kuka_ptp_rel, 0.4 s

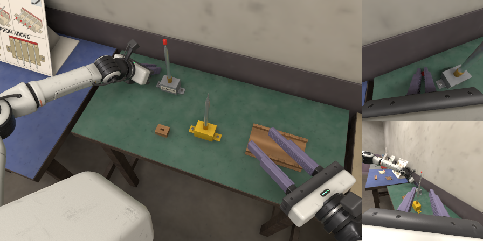R joints 108 95 -95 132 129 -24 -31, 454 -195 256, 63 75 -18, 76 -64 0, 45. L joints 99 31 -118 68 -93 30 -152, 750 193 17, 67 -22 -71, -31 -95 0, 11. Torso joints 204. Camera 174 -123 797, 45 18 -87, 31 -95 -4

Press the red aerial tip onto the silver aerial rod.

L: PTP_REL {A1 1.16, A2 0.46, A3 0.45, A4 0.77, A5 0.51, A6 1.22, A7 -0.33}
L: GRIP(7.3)
